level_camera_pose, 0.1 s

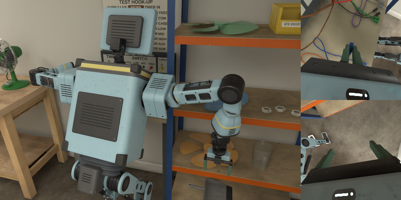R 329 898 965, 1 100 -1, 93 -1 -37, 110. L -345 687 1582, 66 75 -8, -11 -1 -99, 11. Base. Camera 1611, -1 44 90, 100 3 0
R582725491501600499593499463110 L414672646566575492489499401011 B500500500

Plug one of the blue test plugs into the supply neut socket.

L415671650565575513521499402000
